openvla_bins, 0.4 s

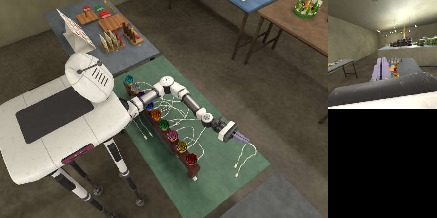R 400 157 1090, 74 43 -52, -67 54 -51, 2. Base. Camera 2248, -2 -57 -82

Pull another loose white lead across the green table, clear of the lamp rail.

121 121 194 146 89 124 0 128 128 128
